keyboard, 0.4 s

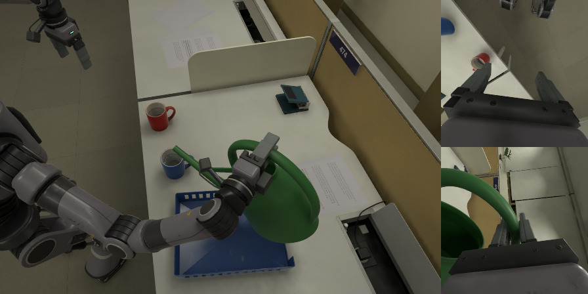R 117 519 366, 56 -1 83, -7 -100 4, 23. L -453 588 741, 0 100 0, -85 0 53, 94. Camera 925, 1 82 57, 100 -1 0

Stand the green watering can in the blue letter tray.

R> d15 f1 s11 i3 j4 x23
